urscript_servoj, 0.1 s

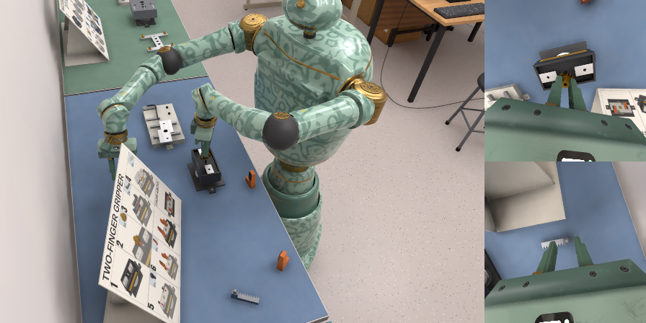R joints 83 25 -80 54 -115 80 -54, 657 -168 70, 19 30 -93, 85 -53 0, 33. L joints 104 0 -103 93 123 -91 73, 402 -66 117, 1 0 -100, 71 70 1, 14. Torso joints 331. Base. Camera 958 706 1040, -48 -51 -71, -77 63 7
servoj([1.4499, 0.4285, -1.3981, 0.9490, -2.0038, 1.3964, -0.9478]) # right
rq_move(178) # right
servoj([1.8156, 0.0059, -1.8041, 1.6267, 2.1385, -1.5901, 1.2723]) # left
rq_move(223) # left
set_torso([0.331])
set_base([0.000, 0.000, 0.0000])

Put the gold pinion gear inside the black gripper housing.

servoj([1.8043, 0.0095, -1.8093, 1.6330, 2.1227, -1.5833, 1.2657]) # left
rq_move(255) # left
set_base([0.000, 0.000, 0.0003])
